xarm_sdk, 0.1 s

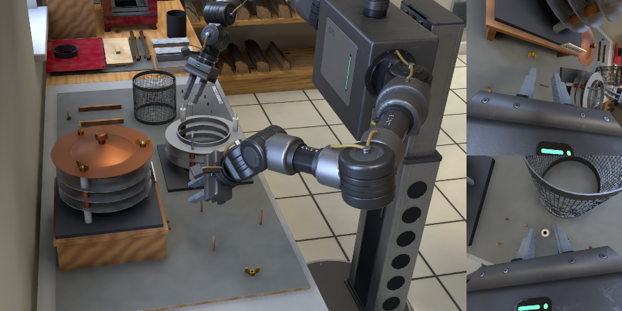R 460 -394 72, 43 26 -86, 51 -86 0, 34. L 555 225 138, 47 -52 -71, -14 -84 52, 30. Base. Camera 770 1452 1019, -21 -82 -53, -97 22 3
right.set_servo_cartesian([459.7, -394.0, 72.0, -179.9, -30.3, 30.3])
right.set_gripper_position(263)
left.set_servo_cartesian([555.1, 224.8, 138.2, 143.7, -28.0, 9.6])
left.set_gripper_position(231)
base.move(0.0, 0.0, 0.0)

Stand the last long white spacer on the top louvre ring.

right.set_servo_cartesian([458.9, -394.0, 52.8, -179.9, -30.3, 30.3])
left.set_servo_cartesian([555.2, 224.6, 138.2, 143.7, -28.0, 9.6])
